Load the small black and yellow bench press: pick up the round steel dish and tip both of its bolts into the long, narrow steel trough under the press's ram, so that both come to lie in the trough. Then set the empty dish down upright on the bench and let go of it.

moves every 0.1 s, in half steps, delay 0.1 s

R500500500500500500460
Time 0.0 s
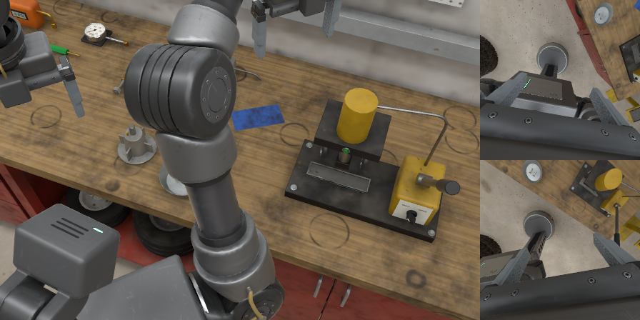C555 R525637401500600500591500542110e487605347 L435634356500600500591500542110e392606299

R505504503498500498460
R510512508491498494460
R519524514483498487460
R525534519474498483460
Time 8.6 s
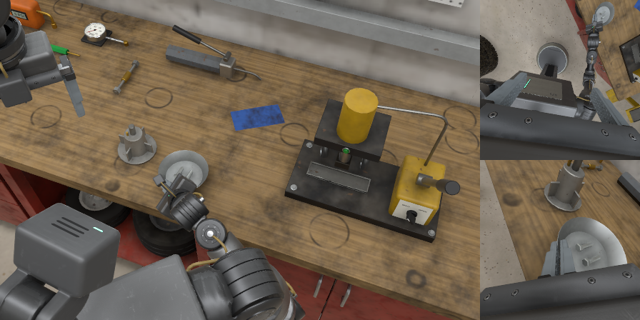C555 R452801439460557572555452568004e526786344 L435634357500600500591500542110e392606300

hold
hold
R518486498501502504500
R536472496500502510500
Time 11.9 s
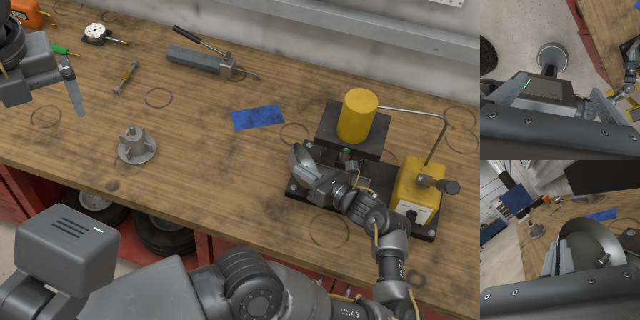C555 R543773436429516569570532564004e582753325 L435634357500600500591500542110e392606300

R531494504496500521500
R525490503498500519500
R519488504498500519500
R515490503497500517500
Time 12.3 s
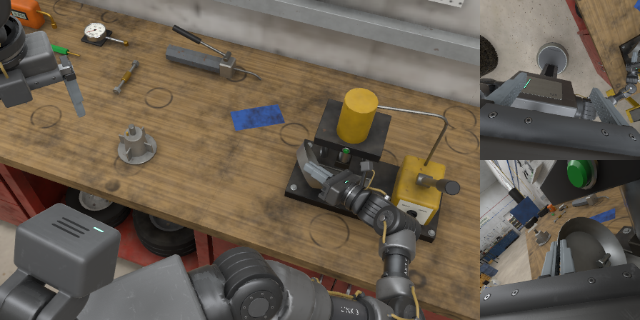C555 R548773437428509569565542563004e582753327 L435634357500600500591500542110e392606300

R513490503499500513500
R511492502500500508500
R506494501500500508500
R504496501499500506500
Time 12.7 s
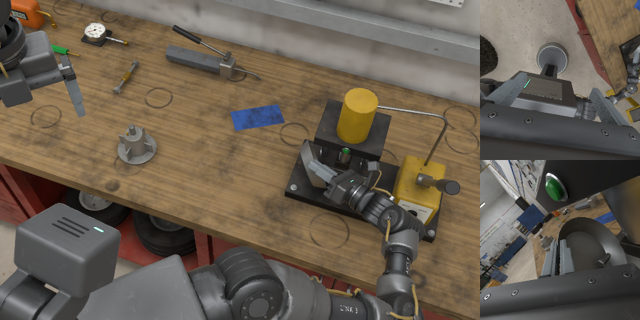C555 R551771438427503568561548563004e581754329 L435634357500600500591500542110e392606300

R502496500499500506500
R502494502
R501496504501500504500
R497496507501500504500
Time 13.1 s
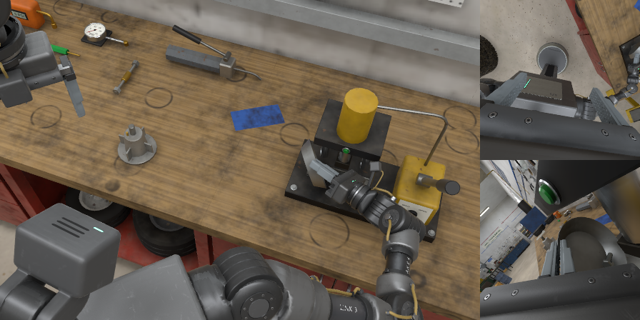C555 R552771438427501568559551562004e581754329 L435634357500600500591500542110e392606300

R492496510499500506500
R491496514
R489496517499500504500
R489496515499500506500
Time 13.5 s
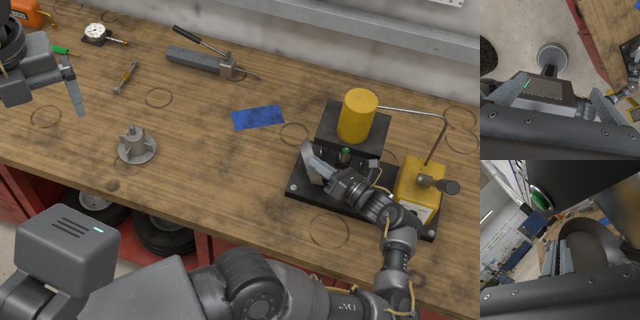C555 R551770441427499568558553562004e580755332 L435634357500600500591500542110e392606300

R491496514
R498494511500502508500
R506494507500502510500
R511494502499500513500
